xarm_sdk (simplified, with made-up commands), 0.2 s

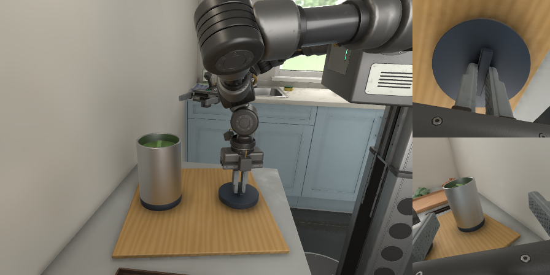R 598 -60 237, 29 96 0, 96 -29 1, 110. L 384 221 48, 0 0 -100, -93 -36 0, 11. Camera 348 854 432, 20 -92 -34, -97 -22 3
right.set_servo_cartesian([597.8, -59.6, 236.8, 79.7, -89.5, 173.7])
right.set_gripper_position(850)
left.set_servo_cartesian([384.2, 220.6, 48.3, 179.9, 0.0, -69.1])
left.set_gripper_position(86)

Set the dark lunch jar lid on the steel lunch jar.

right.set_servo_cartesian([597.9, -59.6, 236.8, 80.4, -89.5, 173.0])
left.set_servo_cartesian([384.4, 220.6, 73.1, 179.9, 0.0, -60.1])
left.set_gripper_position(0)
